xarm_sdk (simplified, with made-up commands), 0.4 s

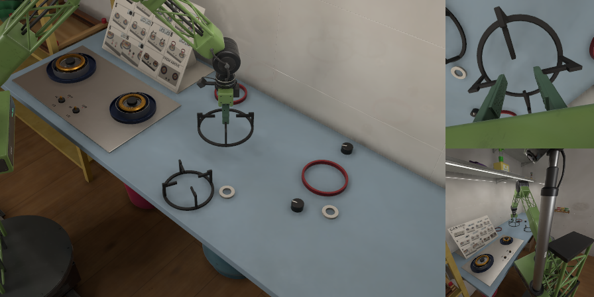R 898 -159 993, 1 0 -100, 26 96 0, 53. Base. Camera 538 -1375 2077, 20 69 -70, 96 -27 0
arm.set_servo_cartesian([898.1, -158.6, 993.4, -179.9, 0.5, 164.8])
arm.set_gripper_position(429)
base.move(0.0, 0.0, 0.0)

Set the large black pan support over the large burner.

arm.set_servo_cartesian([824.2, -87.5, 993.8, -179.8, 0.3, 176.6])
arm.set_gripper_position(463)
